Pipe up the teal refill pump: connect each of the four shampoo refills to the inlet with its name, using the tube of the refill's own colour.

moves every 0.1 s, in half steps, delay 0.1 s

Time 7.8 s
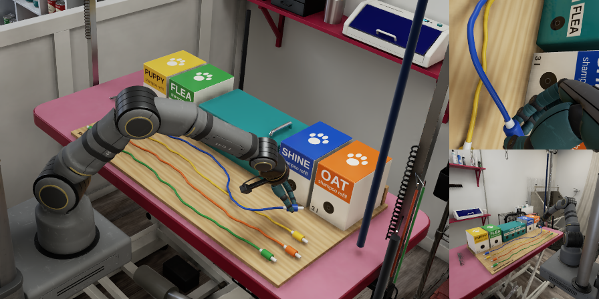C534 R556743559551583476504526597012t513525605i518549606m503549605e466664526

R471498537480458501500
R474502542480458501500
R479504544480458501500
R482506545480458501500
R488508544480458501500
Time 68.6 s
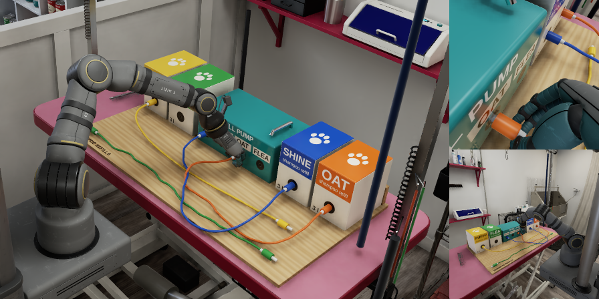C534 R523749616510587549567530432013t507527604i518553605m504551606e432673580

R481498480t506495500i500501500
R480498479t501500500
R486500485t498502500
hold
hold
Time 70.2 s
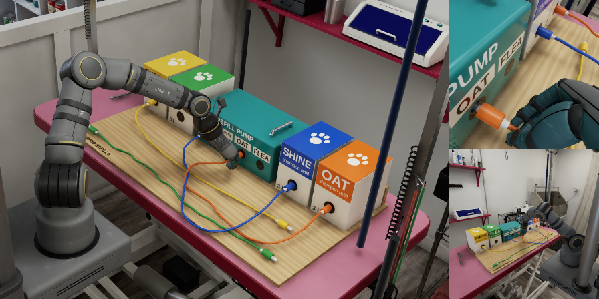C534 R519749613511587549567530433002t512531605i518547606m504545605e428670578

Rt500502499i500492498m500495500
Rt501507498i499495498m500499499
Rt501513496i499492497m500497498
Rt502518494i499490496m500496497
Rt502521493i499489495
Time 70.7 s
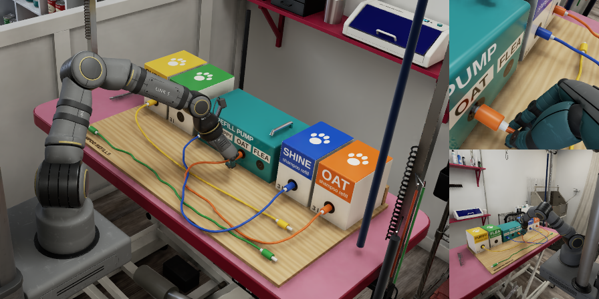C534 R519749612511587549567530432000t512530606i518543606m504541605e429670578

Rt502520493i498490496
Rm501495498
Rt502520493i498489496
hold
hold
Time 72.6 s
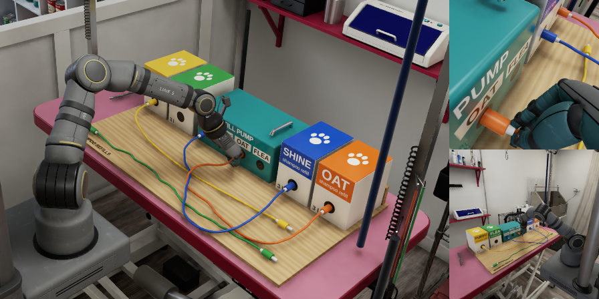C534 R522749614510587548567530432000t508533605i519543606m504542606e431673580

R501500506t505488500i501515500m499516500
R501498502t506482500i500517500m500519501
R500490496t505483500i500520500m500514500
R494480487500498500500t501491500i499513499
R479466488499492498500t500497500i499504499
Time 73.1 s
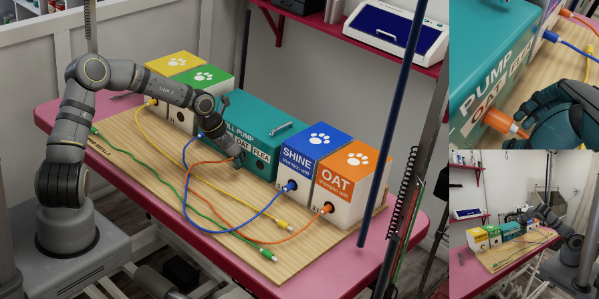C534 R522748615511587549567530432029t513518604i518560606m503560606e430671579

R461460493500482496500i500499500
R436464510498470492500
R418474523500462491500
R405482534497456490500
R403486535499456489500
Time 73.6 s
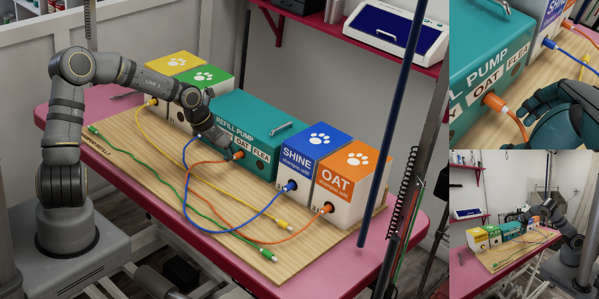C534 R511741615507586550578526444035t513515604i518563605m503562606e422663571

R404486537499454489500
R404488537499454489500
R404488537499454489500
R403490538499456489500
R403492538499456489500
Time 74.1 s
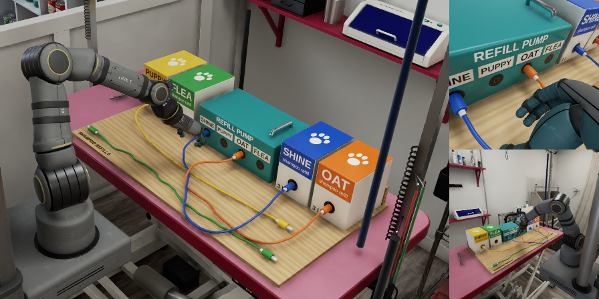C534 R489738623496587550595518475035t513515604i518563605m503562606e412657560

R403494538497454490500
R399496539499454489500
R395498541499454489500
R392502543499454489500
R392504543499454489500
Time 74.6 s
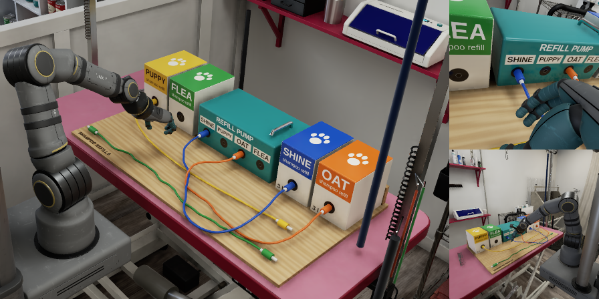C534 R465737632487588546599509510035t513515604i518563605m503562606e405655551

R392508543499456489500
R391510541499456489500
R389510542499454489500
R392512543499454489500
R404520541499456489500
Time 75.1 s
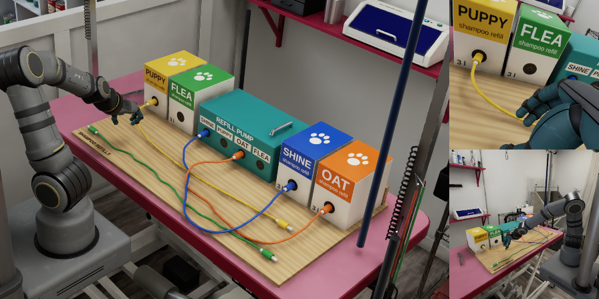C534 R440739641481590539590501543035t513515604i518563605m503562606e400656549

R419530536498458492500
R446536527499466494500
R471534519500476496500
R491524509501486497500
hold
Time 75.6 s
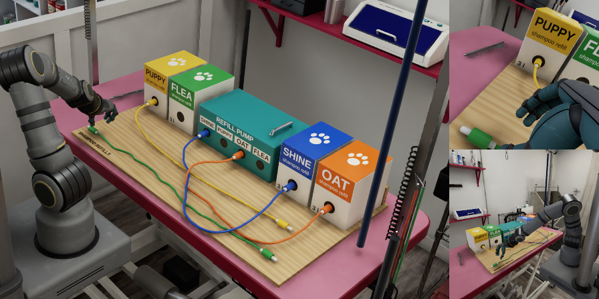C534 R423745649477592532574495567035t513515604i518563605m503562606e400657553

hold
hold
hold
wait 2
R504500500
hold
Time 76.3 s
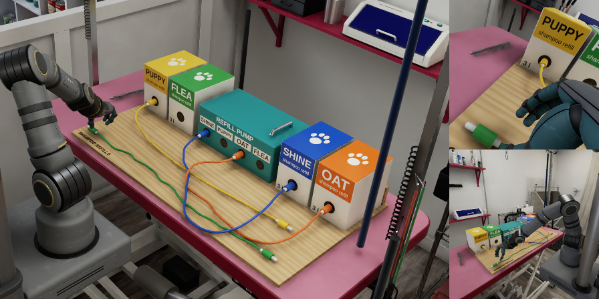C534 R423747649476592531572495569035t513515604i518563605m503562606e401658555

hold
R502498499
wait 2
R493512508t500503500i500497500m500497500
R482524518t500504500i500498500m500498500
R477538525t500510498i500494499m500496499
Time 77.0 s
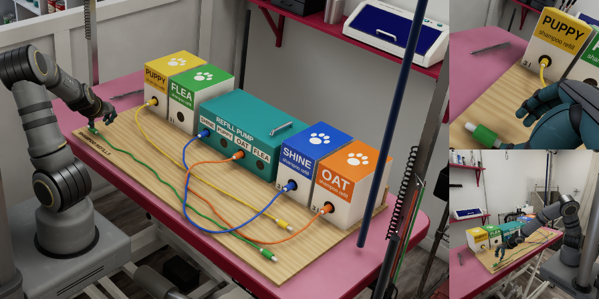C534 R422748650476592531572495569032t513517604i518562605m503561606e401658555

R479542524t500504500i500496500m500496500
R486540516500500500500t500503500i500496500m500495500
R492534511t500501501i500497501m500495500
R497520504t500503500i500496500m500495500
R501508502t500503500i500495500m500495500
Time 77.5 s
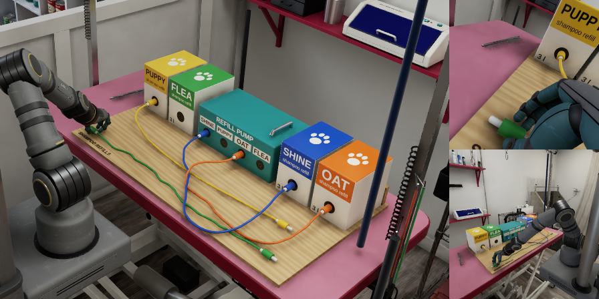C534 R418756654476592532572495569020t513523604i518556606m503554605e396664562

Rt500504500i500494500m500496501
Rt500502500i500495500m500496500
Rt500502499i500498499m500499500
Rt500510497i499494498m500497499
R497502499t501517494i499490496m500495498
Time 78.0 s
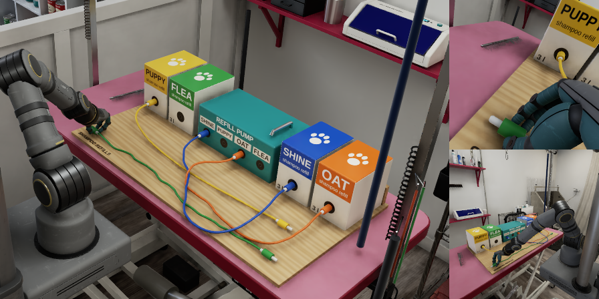C534 R418756654477592532572494569015t513524604i518551606m503553605e396665563

R499498498t502518494i499488496m500494498
R499486498499502503500i499488495m500493497
R501474497500508504500
R511462499500518509500t501511497i500492497m501496499
R521460498500530513500
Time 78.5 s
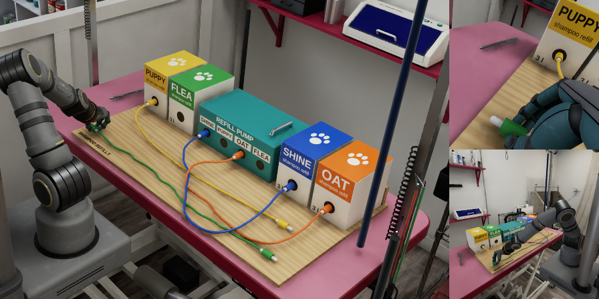C534 R418754654476592532574496568013t513526604i517551605m503552604e396664561

R537466497500538518500
R549472496501542520500t501512496
R556478496501542520500
R561480496501542520500
R561482496500542518500
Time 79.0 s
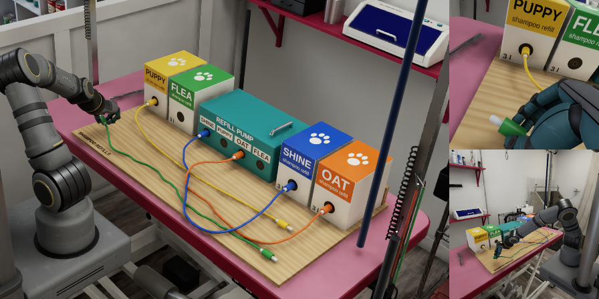C534 R427747654474588540590507543013t513526604i518551605m504552605e396662559

R559482497498542519500
R559484497500542518500
R559486497501542520500t501514496i499491497m500495498
R561490496501542520500t502516495i499489496
R563490496501542520500t502518494i499488496m500494498e521504521
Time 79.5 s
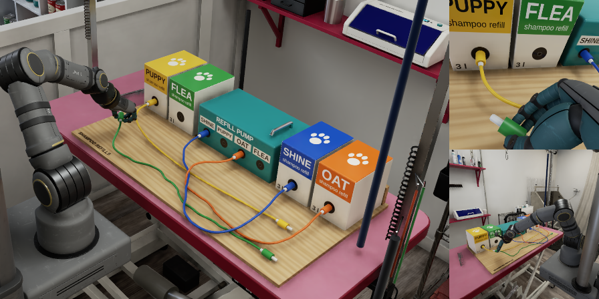C534 R440743654476584548597521512013t513526604i517551605m504551605e397663562

R564492497500540518500
R565494496500540518500
R565498496500542518500t500517494
R567502496501542520500
R565504496501542520500
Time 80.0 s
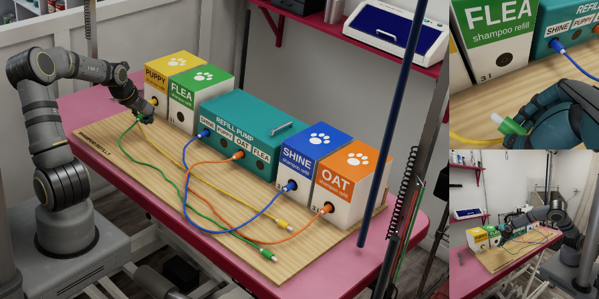C534 R454742654481581555592535481012t514526604i517551605m504551605e402665567

R566504498501542520500
R561506501501542520500
R558510504501542520500
R553516512500540518500
R547522517500538518500
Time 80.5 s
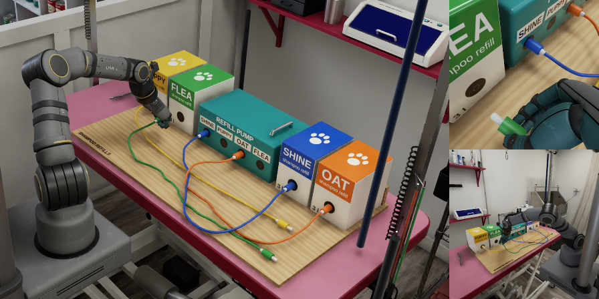C534 R468744654487578561574548453012t514526604i517551605m504551605e408669575

R536522518500530513500
R525516514501520511500
R513508507501510506500
Rt499514495i500489496m500496497
Rt498511497i500491497m500497498
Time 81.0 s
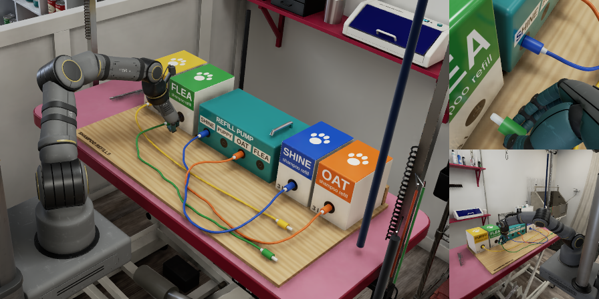C534 R474748658492577563559554441012t514526604i517551605m504551605e414676582

hold
hold
Rt500512496i500492497
R503500501
R505500506498498501500
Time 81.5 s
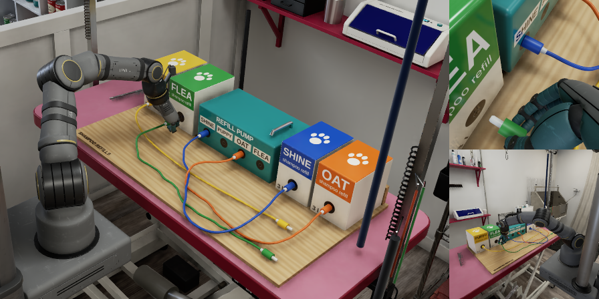C534 R474748658492577563559554441013t512525604i518550605m504552605e414676582

R511500513
R515500517498496501500
R516498519499496503500
R514498515
R513498513
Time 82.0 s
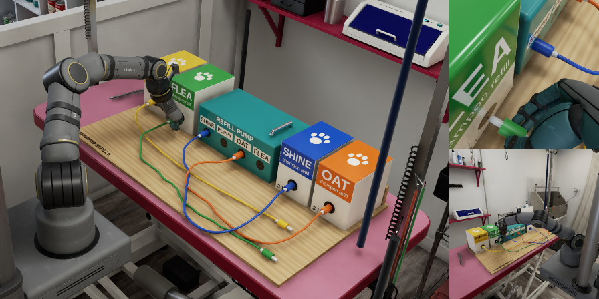C534 R476748661490578562560554441013t512525604i518550605m504552605e417679584

R513500512
R514498511
R511498508t502514496i500491497m500495498
Rt503516495i500490497
Rt503518494i499489496m500494498
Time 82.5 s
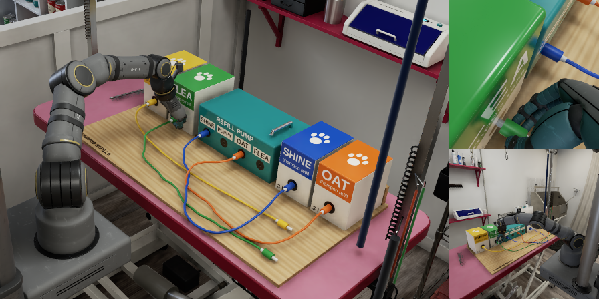C534 R478748663489578561560554441013t512526604i518551605m503552605e420681586

Ri499489496
Rt503517494
Rt502513496i500491497m500495498
R504500504t501504499i500497499m500498499
R507500505t500499500i500501500m500501500
Rt500499500i500501500m500502500
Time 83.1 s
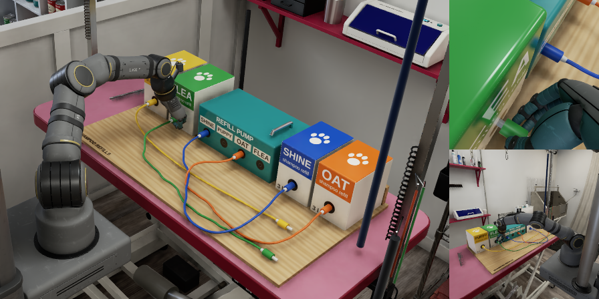C534 R478748663489578562560554441014t511525604i518551605m503552605e420681586

R503500501t501499500i500502500m500502500
R487502488501502497500t501498500i500502500m500503500
R472502476504506496500t501498500i500503500m500503500
R463504467506508495500t500498500
R465504466506508495500t500499500i500503500
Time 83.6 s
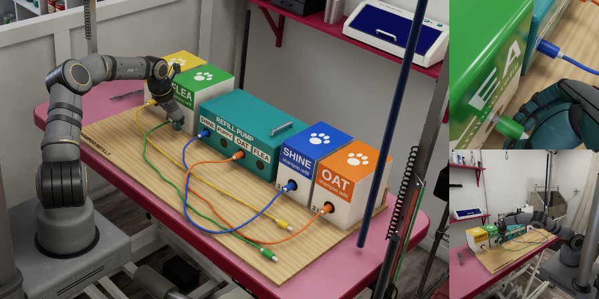C534 R476748662492577563560554441021t512522604i518555605m503556605e418680585

R479504477m501501500
Rt501503500i500497500m501498500
R502500499t501505500i500495500m501496500
R504498504i500495500m500496500
Rt500504500i500495500m500496500
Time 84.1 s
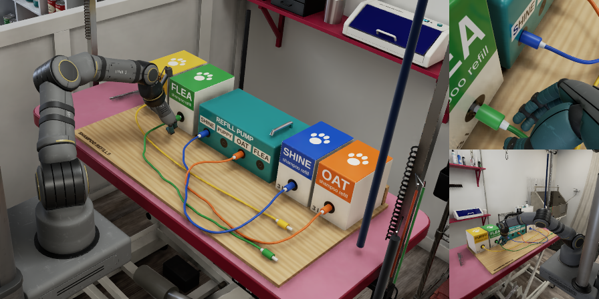C534 R473749658495576565559554441016t512525604i518553605m504554605e412676582

R505500502t500504500i500495500m500496500
R508500503i500494500m500496500
R511500508t500504500i500494500m500495500
R515498513t500504500i500494499m500495500
R517498516t500504500i500499499m500495500
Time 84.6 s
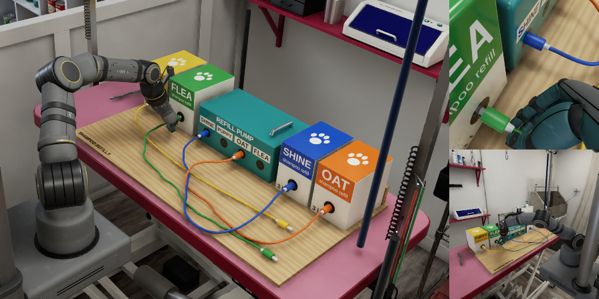C534 R474749660495576565559554441005t512529604i518546606m504548605e413677583

R522498518t501500500m500495500
R523498520m500495500
R520498517m500495500
Rt501503500m500500499
Rt501509498i501497499m500499499
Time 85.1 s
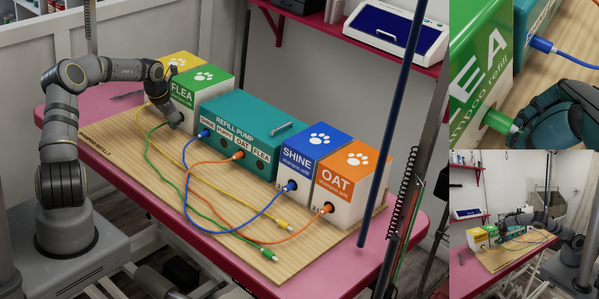C534 R476749661495577564559554440002t512529605i517546605m504541606e416680585

Rt502514496i500493498m500498498
Rt502515494i500491497m500496498
Rt502514495
R510498506t502507497i501497498m500503500
R506498504t501494499i501508500m500514501
R505498502t501486500i501516500m500518500
R504496498t501485500i502517501m500515500
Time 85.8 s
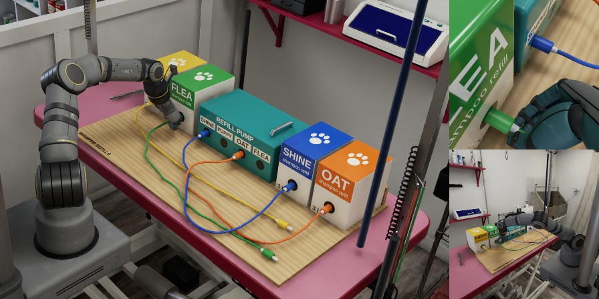C534 R476749662495576564559554440007t512529604i516548604m503549605e416680585

R503492492i502516501m500511501
R500484482500498500500t500495500i501505500m500506500
R509472464499494498500i499500500m500503500
R521464447496488496500i499498500
R536466428492478493500
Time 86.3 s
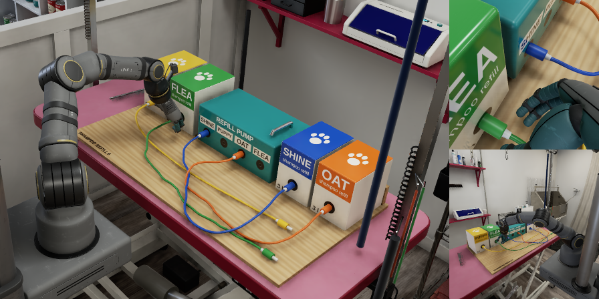C534 R477746658494576564561554442035t513515604i518564605m503562605e415677583

R548476418488468490500
R556482411487462488500e518454460
R558484411487460487500
R558484411487460487500
R559486412487458487500
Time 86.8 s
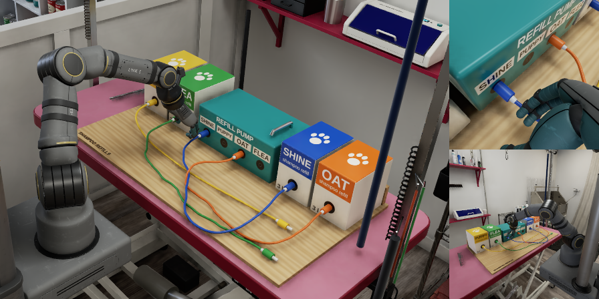C534 R487741639486582555578543456035t513515604i517563605m503563605e418666574

R559486412485458487500
R559486412485460487500
R558488415485460487500
R559490417487460487500
R562490418487460487500
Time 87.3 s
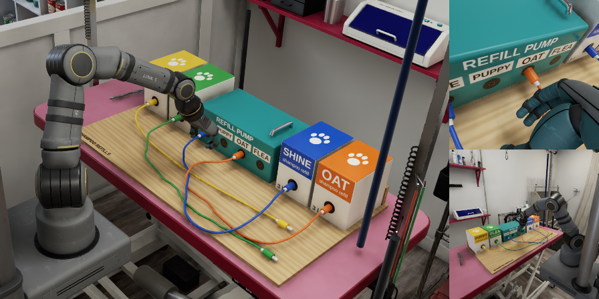C534 R500738619479589540593531479035t513515604i517563605m503563605e426658563

R562492418487460487500
R562492422483462484500
R559494426480464483500
R557496431479466479500
R557498431479466479500
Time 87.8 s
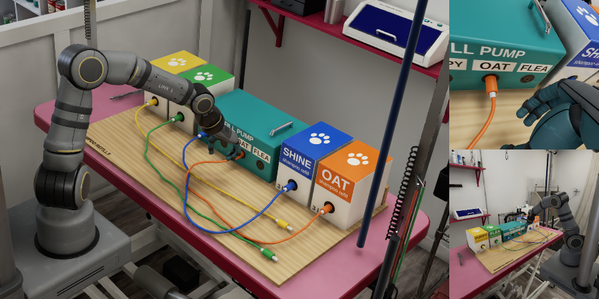C534 R514736601481596522598519505035t513515604i517563605m503563605e433654555

R558500433479466479500
R558500433479466479500
R561502434479466479500
R561502434479468479500
R562504436479468479500
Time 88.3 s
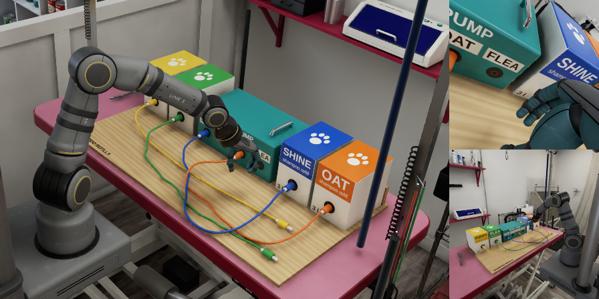C534 R527737586494600503596505529035t513515604i517563605m503563605e439654551

R560504436479466479500
R560504436478466478500
R559504435478466478500
R560506436479466479500
R556510438479466479500
